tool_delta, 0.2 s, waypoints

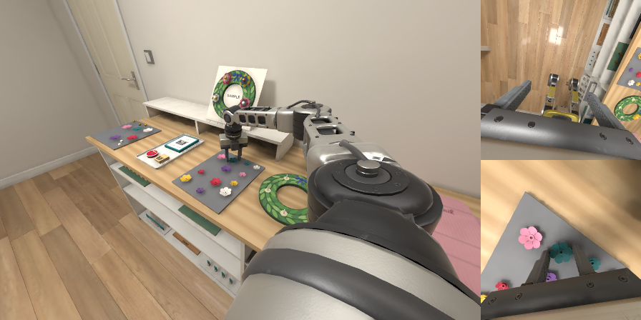R -32 420 612, -3 99 10, 98 1 21, 44. L -349 52 20, 0 100 0, 56 0 83, 110. Base. Head -56 35. Camera 446, 0 57 82, 100 0 0

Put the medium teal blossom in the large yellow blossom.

R500500500500500500497 B500500500 E500500
